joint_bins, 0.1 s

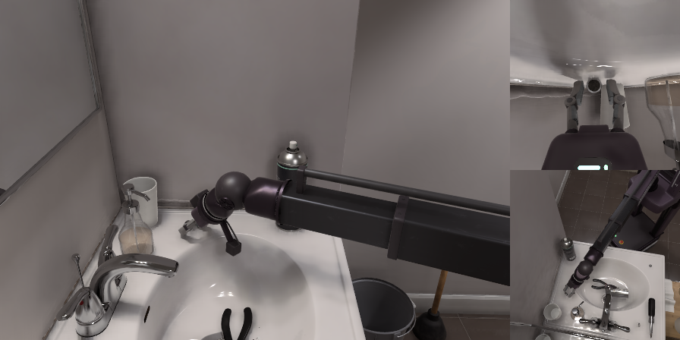R joints -24 175 170 -16 -49 23, 939 347 877, 69 8 -72, -12 99 0, 33. Torso joints 519. Camera 272 774 1423, 65 -60 -46, -68 -73 0

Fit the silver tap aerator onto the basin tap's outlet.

128 128 128 128 128 128 121 136
